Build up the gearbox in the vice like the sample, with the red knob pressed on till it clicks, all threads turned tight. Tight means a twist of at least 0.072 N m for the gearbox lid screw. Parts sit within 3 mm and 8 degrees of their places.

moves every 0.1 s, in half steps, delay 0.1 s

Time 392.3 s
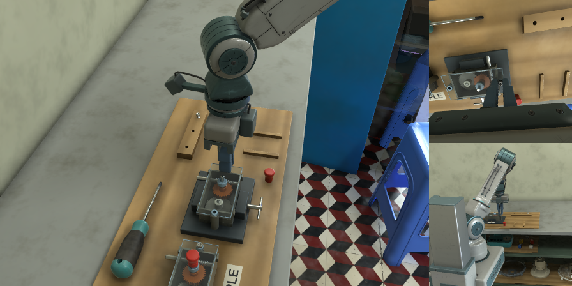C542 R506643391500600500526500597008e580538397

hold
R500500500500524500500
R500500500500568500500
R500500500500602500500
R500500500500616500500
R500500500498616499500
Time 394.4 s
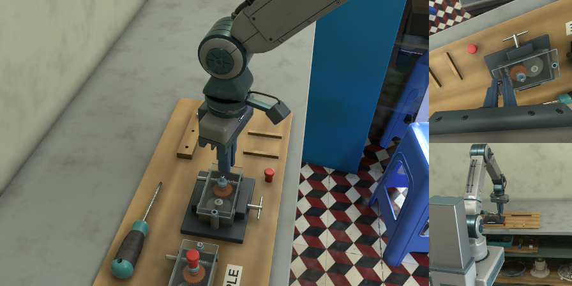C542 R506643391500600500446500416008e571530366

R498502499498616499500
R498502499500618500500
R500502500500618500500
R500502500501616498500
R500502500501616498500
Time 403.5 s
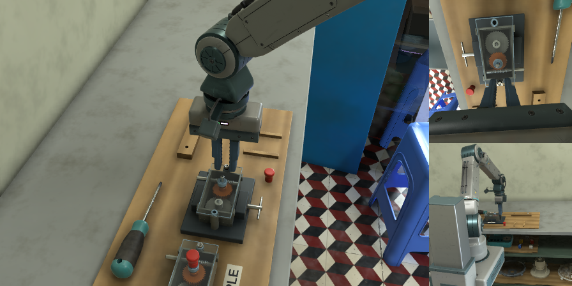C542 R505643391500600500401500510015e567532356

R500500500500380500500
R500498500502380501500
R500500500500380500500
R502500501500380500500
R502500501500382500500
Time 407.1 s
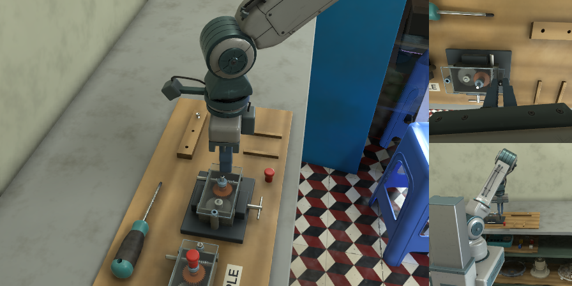C542 R505643391500600500509500600008e580539399

R500500500500570500500
R500500500501604498500
R500500500501618498500
R500500500501620498500
R500500500500620500500
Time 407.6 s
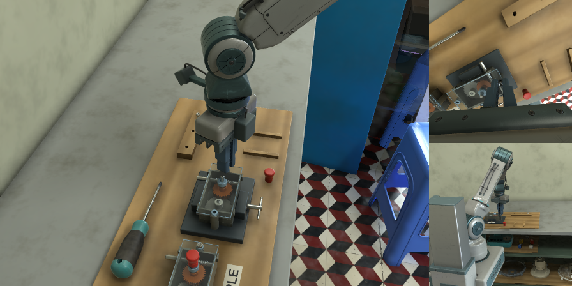C542 R505643391500600500565500576008e579536393

R500500500500620500500
R500500500500620500500
R498500499498620499500
R498500499498620499500
R498500499501620498500
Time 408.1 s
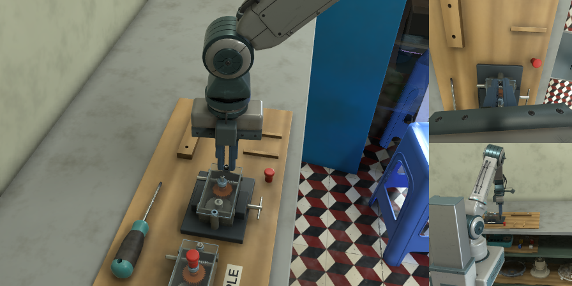C542 R506643391500600500598500482008e576532383

R498500499501620498500
R498500499500620500500
R498502499500620500500
R498502499500620500500
R497502500500620500500
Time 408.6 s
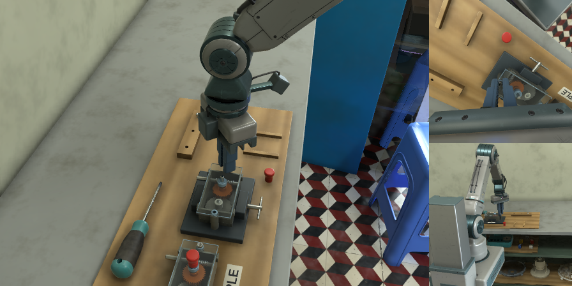C542 R506643391500600500533500406008e573531373

R497502500500620500500
R497502500500618500500
R497502500500618500500
R497502500500620500500
R497502500500620500500
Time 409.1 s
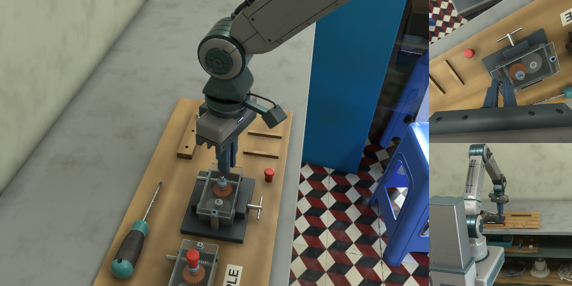C542 R506643391500600500436500424008e570531365

R497502500500620500500
R499502502500620500500
R499502502500620500500
R499502502500620500500
R499502502501620498500
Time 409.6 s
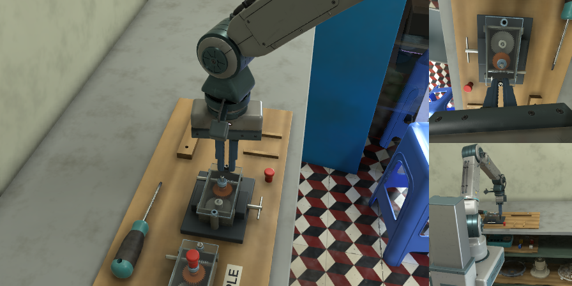C542 R506643391500600500402500518008e567532356

R500502500501620498500
R500502500500620500500
R500502500500594500510
R500502500500550500507
hold
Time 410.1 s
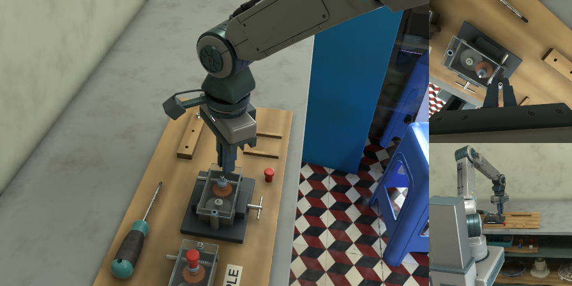C542 R506643391500600500461500592009e563535347

hold
R502498501500474500500
R500498500500430500500
R500498500500396500500
R500498500500382500500
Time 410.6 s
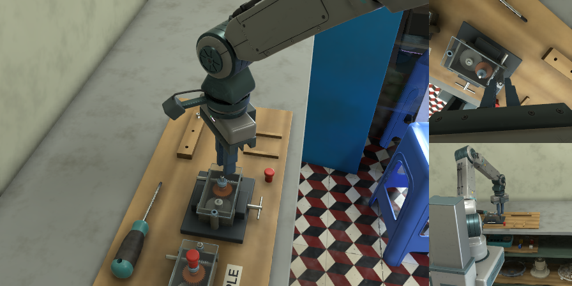C542 R506643391500600500449500586015e564534348

R500498500500380500500
R500498500500380500500
R502500501500380500500
R500500500500380500500
R500500500499380502500
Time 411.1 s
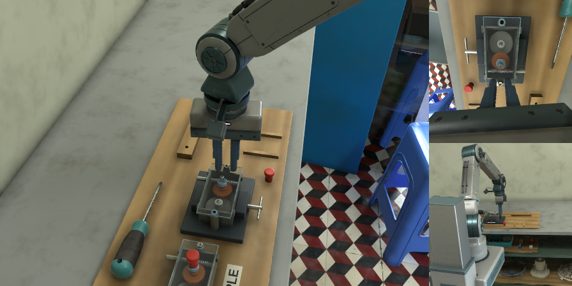C542 R506643391500600500400500500015e567532357

R500498500499380502500
R502500501500380500500
R500500500500380500500
R500500500500380500500
R500500500500380500500
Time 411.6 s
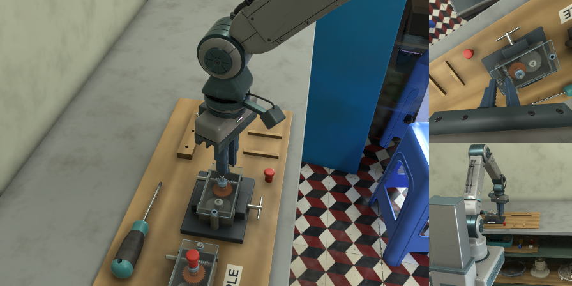C542 R506643391500600500450500413015e571531366

R500500500499380502500
R500500500499380502500
R502498501500380500500
R503500500502380501500
R500500500502382501500
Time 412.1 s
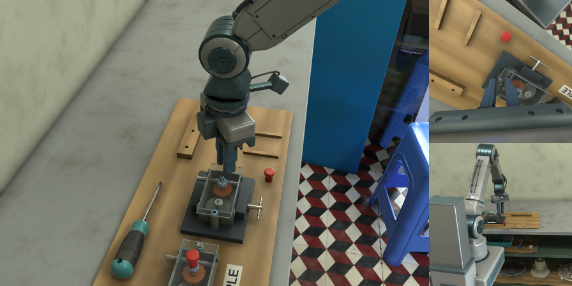C542 R506643391500600500550500413015e574531375

R500500500499382502500
R500498500500380500500
R500500500500380500500
R500500500500380500500
R500500500499380502500
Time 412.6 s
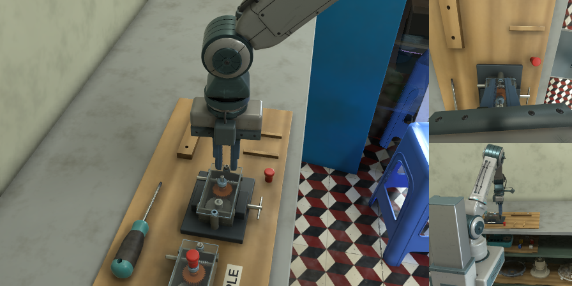C542 R506643391500600500600500500015e576533384

R500500500499380502500
R502500501500380500500
R500502500502380501500
R500502500499380502500
R500502500499406502500
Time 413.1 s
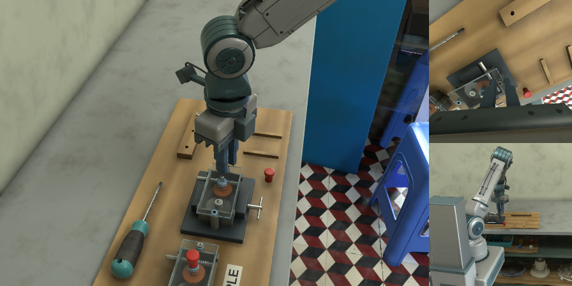C542 R506643391500600500550500586015e579537394

R499500502500450500500
R500500500
hold
hold
R500500500500500500485
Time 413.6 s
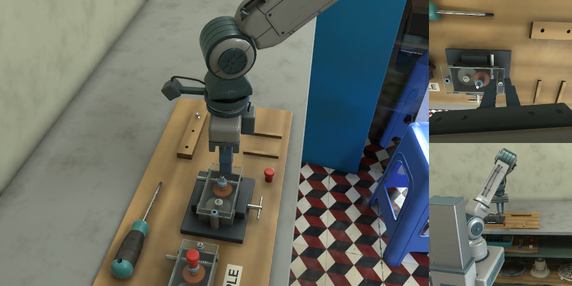C542 R505643391500600500510500600015e580539398

hold
hold
hold
R500500500500508500500
R500500500500546500500
R500500500500590500500
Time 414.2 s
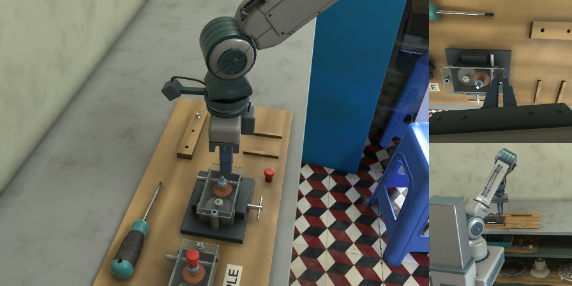C542 R505643391500600500511500599007e580539398

R500500500500614500500
R500500500500620500500
R500500500500620500500
R500500500501620498500
R500500500500620497500
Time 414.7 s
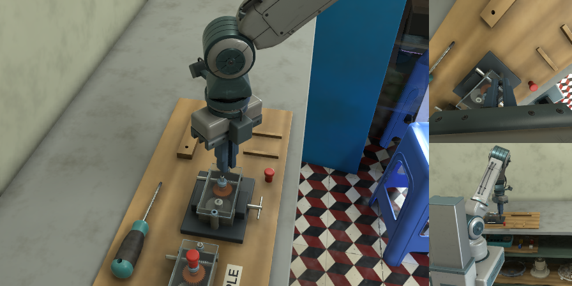C542 R506643391500600500585500552007e578535389

R500500500498620499500
R501500498500620500500
R498500499501620498500
R498502499501620498500
R498502499500620500500
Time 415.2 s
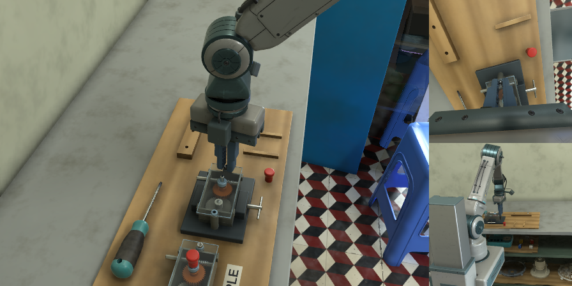C542 R506643391500600500588500452007e575532380

R498502499500620500500
R498502499500620500500
R498502499498620499500
R498502499500618500500
R498502499500618500500
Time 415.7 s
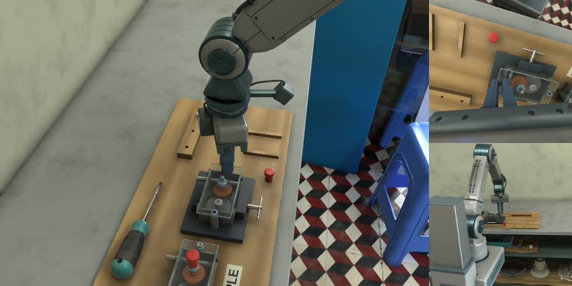C542 R506643391500600500502500400007e572531371

R498502499500620500500
R498502499500620500500
R498502499500620500500
R498502499500620500500
R498502499498620499500
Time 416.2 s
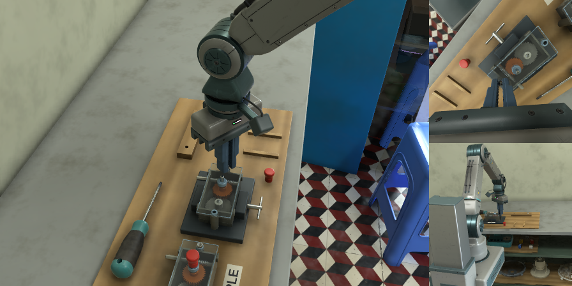C542 R506643391500600500415500447007e569531362

R498502499500620500500
R498502499500620500500
R498502499500620500500
R498502499500620500500
R500502497500620500500
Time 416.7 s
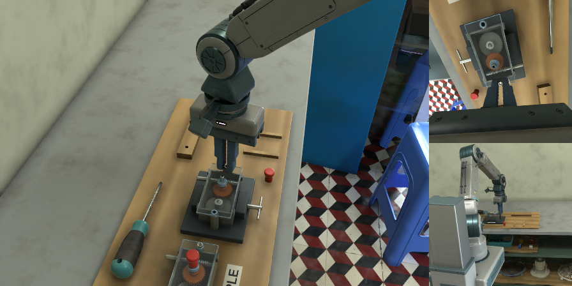C542 R506643391500600500412500547007e566533353

R500502497500612500510
R500502497500572500508
R500502500500530500500
hold
R502500501500492500500
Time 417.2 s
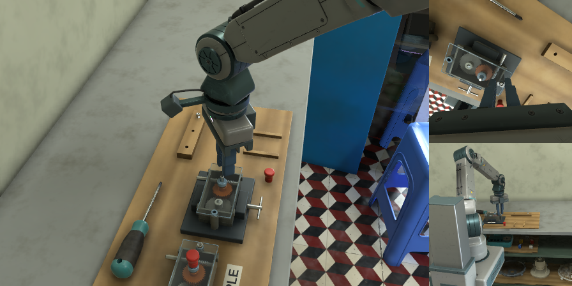C542 R505643390500600500467500594015e563535346

R500500500500452500500
R502498501500410500500
R502498501500386500500
R500498500500380500500
R500498500500380500500
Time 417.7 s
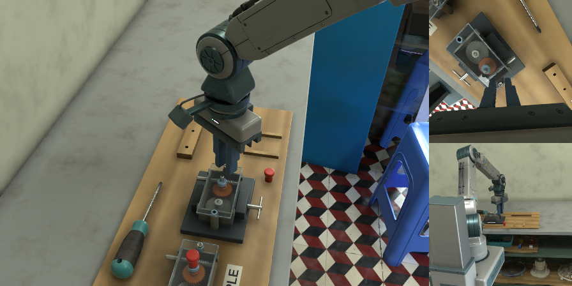C542 R506643391500600500426500567015e565533351

R500498500500380500500
R500500500500380500500
R500500500499380502500
R500498500499380502500
R502498501500380500500
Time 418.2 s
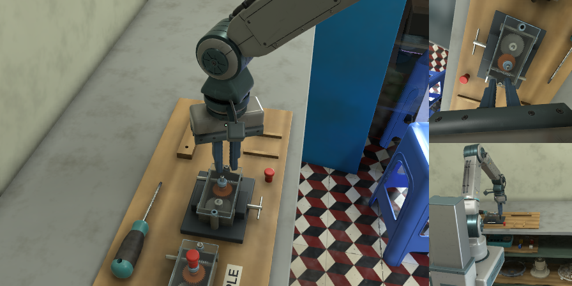C542 R505643390500600500405500469015e568531360

R500500500500380500500
R500500500500380500500
R500500500500380500500
R500500500500380500500
R500500500500382500500
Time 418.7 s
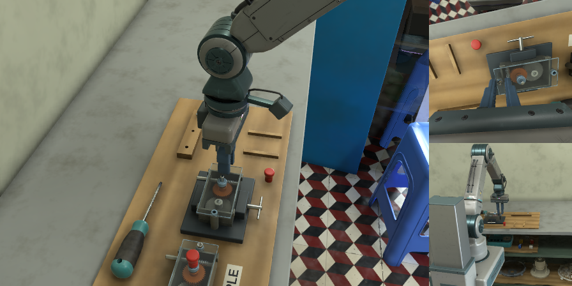C542 R506643391500600500479500402015e572530369

R502500501499382502500
R501500498499380502500
R500500500500380500500
R500500500502380501500
R500500500500380503500
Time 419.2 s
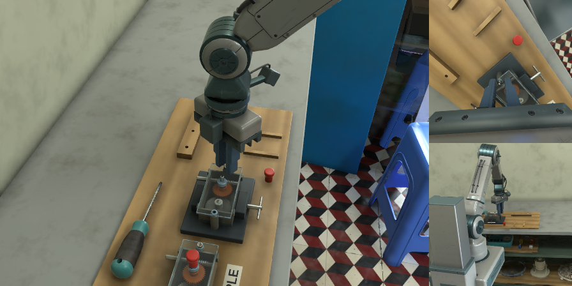C542 R506643390500600500574500433015e574531378

R502500501499380502500
R502500501500380500500
R500500500500380500500
R500498500500380500500
R500500500500380500500
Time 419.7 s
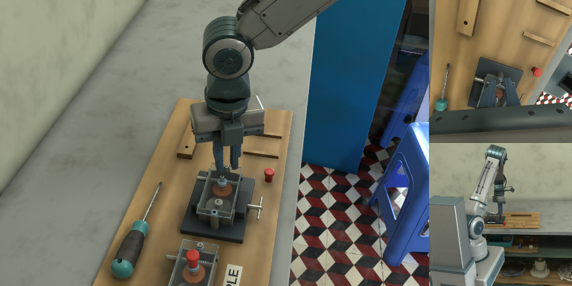C542 R506643391500600500595500531015e577534387

R500502500499380502500
R500502500499380502500
R502502501500388503500
R500500500502428501500
R500500500500470500500
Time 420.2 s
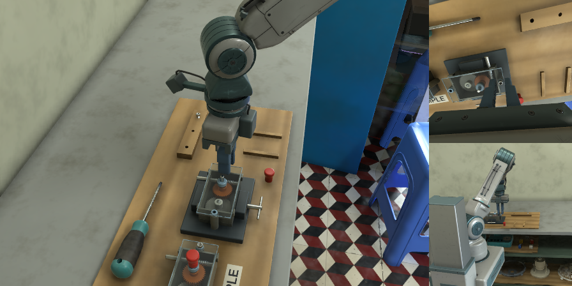C542 R506643391500600500523500597015e580538397

hold
hold
hold
R501500498500500500485
hold
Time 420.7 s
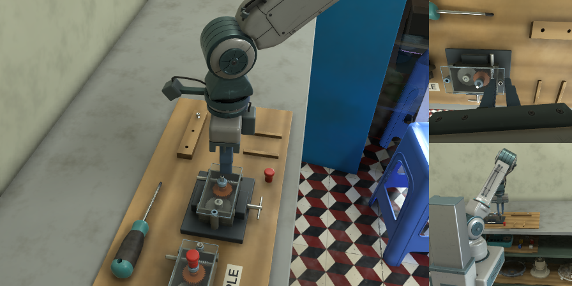C542 R506643391500600500510500600015e580539398

hold
hold
R500500500500526500500
R500500500500568500500
R500500500500602500500
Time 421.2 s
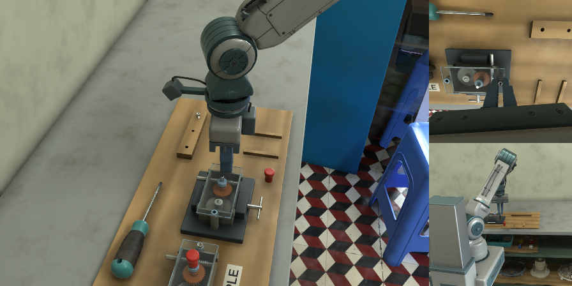C542 R506643391500600500515500599008e580539398

R498500499500614500500
R498500499500614497500
R500500500500614497500
R500500500500616500500
R500500500500616500500
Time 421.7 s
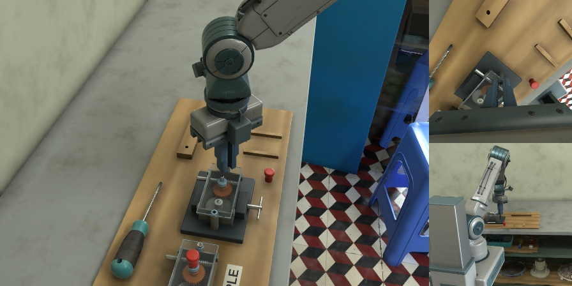C542 R506643391501600500589500546008e578535389

R500500500501616498500
R500500500500616497500
R500500500501616498500
R500500500500616500500
R500500500500616500500
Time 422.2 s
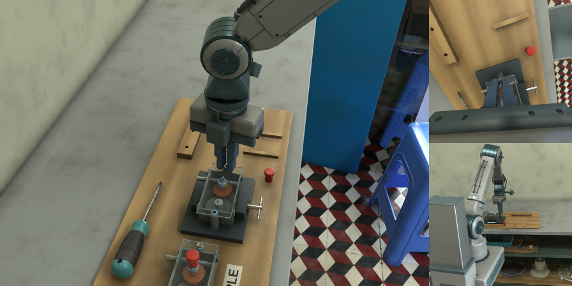C542 R506643391500600500586500449008e575532379

R500500500500616500500
R500500500498614499500
R500500500498614499500
R500500500498616499500
R500500500501616498500
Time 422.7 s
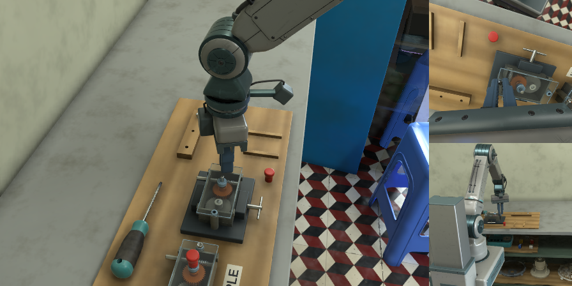C542 R506643391500600500504500400008e572531371

R500500500501616498500
R498500499500616500500
R498500499500616500500
R498502499500614500500
R498502499500614500500
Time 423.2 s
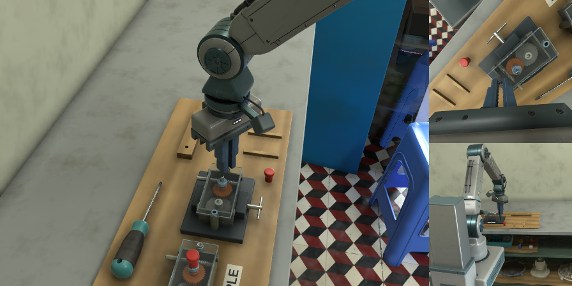C542 R506643391500600500417500444008e569531362

R498502499500616500500
R498502499500616500500
R498502499500616500500
R498502499500616500500
R498502499500616500500
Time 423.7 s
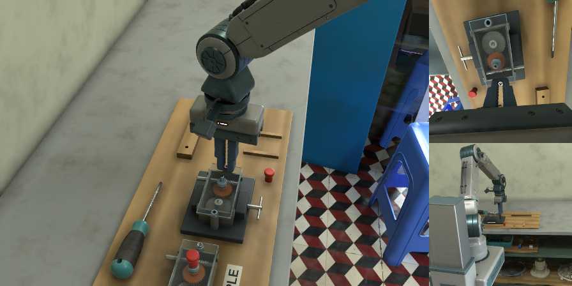C542 R506643391500600500408500540007e566532353

R499502502500592500510
R500502500500550500507
hold
hold
R502498501500474500500
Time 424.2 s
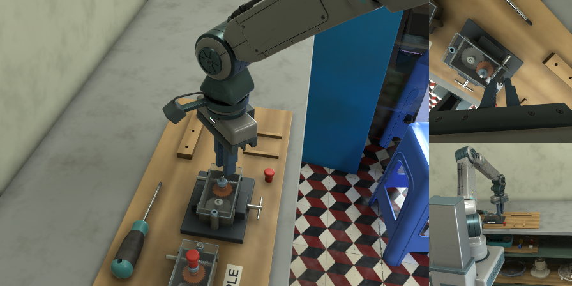C542 R505643391500600500449500586015e564534348

R502498501500432500500
R500498503500398500500
R500498500499384502500
R498496499499382502500
R500496500500382500500
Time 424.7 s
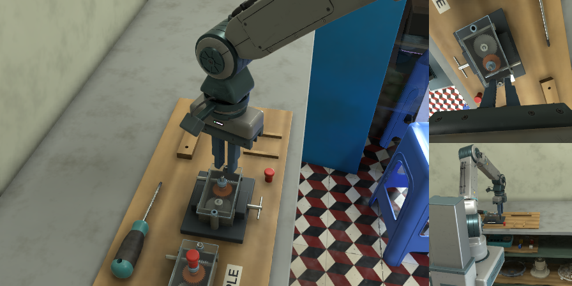C542 R505643391500600500409500542015e566533353

R500500500500384500500
R500500500500384500500
R502500501499384502500
R502500501499382502500
R500502500500408500500
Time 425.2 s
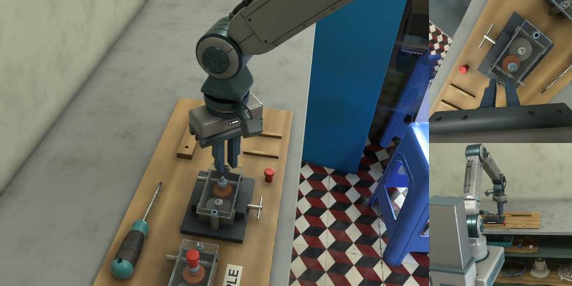C542 R505643391500600500416500445015e569531362

R500500500500450500500
hold
hold
hold
R498488499
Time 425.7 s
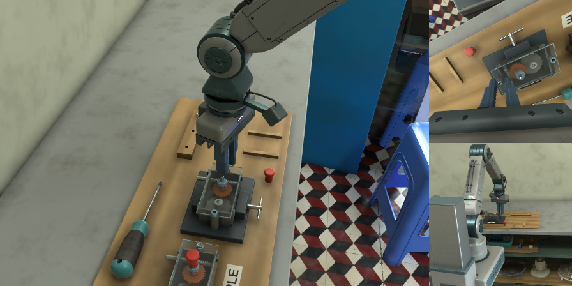C542 R506643391500600500447500415015e570531366

R499478502500500500503
R493474520502490501500
R487480542502480501500
R483490559500472500500
R481498568500466500500
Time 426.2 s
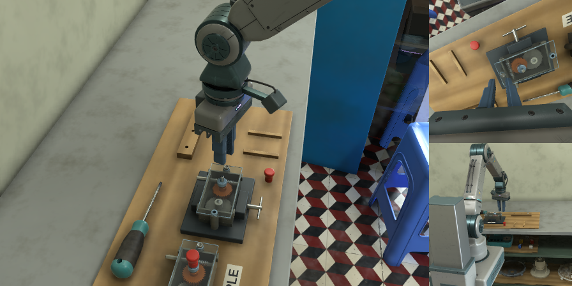C542 R504639394500600500452500412018e572530367

R480504570500464500500
R478504571500464500500
R480508570500464500500
R480510570500464500500
R480510570500464500500
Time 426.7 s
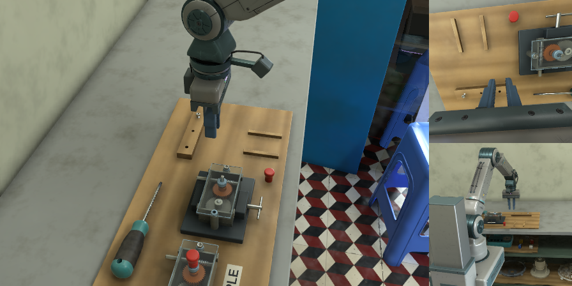C542 R499639412500600500481500402018e568537379

R480510570500462500500
R478514568500462503500
R479516567500464503500
R482518561502464501500
R485518554502466501500
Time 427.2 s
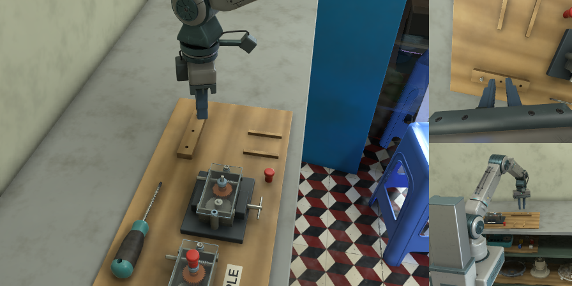C542 R494642429500600499514499401018e565548390

R487518536500470500500
R493516523500476500500
R495510509500486500500
hold
hold
